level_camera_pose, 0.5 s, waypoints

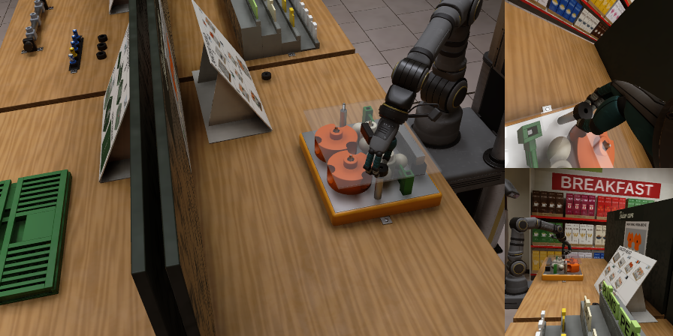R 230 809 868, 3 100 2, -71 3 -71, 23, tips 10 22 104, 18 59 105, 3 56 105. Base. Camera 949, -5 67 74, 100 8 0
R558702467503600502429503429023t500500500i500500500m500500500 B500500500

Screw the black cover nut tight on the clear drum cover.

R558702466500600500409500541008t504512497i500492498m500496499
